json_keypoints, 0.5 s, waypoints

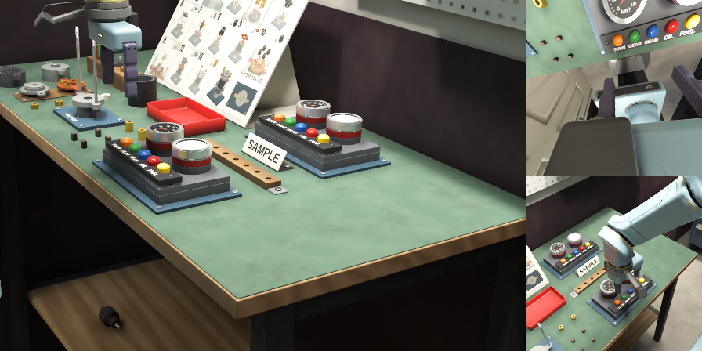R 415 56 152, 1 0 -100, -2 -100 0, 72. Camera -102 -1146 496, 52 78 -36, 84 -55 3
{"arm": {"points": [414.4, 56.3, 271.6, 416.2, 102.0, 151.5, 414.2, 10.0, 151.7]}}

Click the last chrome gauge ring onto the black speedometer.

{"arm": {"points": [382.6, 61.2, 278.6, 384.0, 106.9, 158.5, 382.1, 14.9, 158.8]}}
